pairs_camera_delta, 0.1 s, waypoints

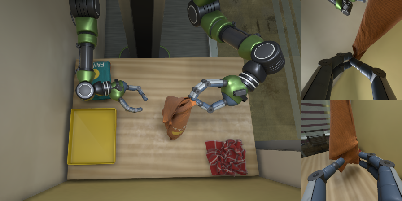R -40 13 821, 86 49 12, -45 85 -26, 35, tips 0 -26 145, 12 25 147, -12 25 147. L 129 -5 560, -98 22 0, 21 94 25, 0, tips 0 4 141, 12 -7 145, -12 -5 144. Base. Camera 1093, 1 -22 -97

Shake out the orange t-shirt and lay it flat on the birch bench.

R: position x=+2 y=-5 z=-1 rotation rx=+0.0 ry=-0.2 rz=-0.8 grip=+1 thumb thumb_x=+0 thumb_y=+0 thumb_z=+0 index index_x=+0 index_y=+1 index_z=+0 middle middle_x=+0 middle_y=-1 middle_z=+0 | L: position x=+3 y=-4 z=+1 rotation rx=-1.3 ry=+0.2 rz=+6.2 thumb thumb_x=+0 thumb_y=-12 thumb_z=-6 index index_x=+0 index_y=+14 index_z=-7 middle middle_x=+0 middle_y=+10 middle_z=-5 | base forward=+0 left=+0 turn_left=+0.0
